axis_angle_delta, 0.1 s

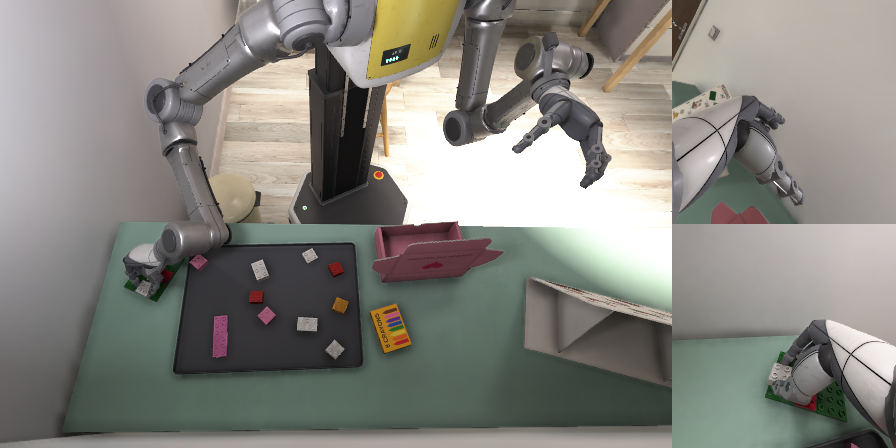R 230 -766 36, 28 -37 -89, -81 -59 -1, 14, tips 15 30 134, 17 71 135, 7 48 68, -11 47 60. L 525 15 440, 47 -86 -20, -88 -46 -10, 104, tips 9 10 133, 25 -112 135, 6 -113 135, -11 -113 131. Base. Camera 677 -520 943, -38 25 -89, 47 88 5

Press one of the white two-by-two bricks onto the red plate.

right position: 0.0 0.0 -0.5; gripper: 0.0; thumb: 0.4 3.4 -1.4; index: 0.6 -3.4 -1.5; middle: 0.0 0.0 0.0; ring: 0.0 0.0 0.0
left position: 0.0 0.0 0.0; rotation: -0.72 -0.69 -0.06 0.1
base: 0.0 0.0 0.0
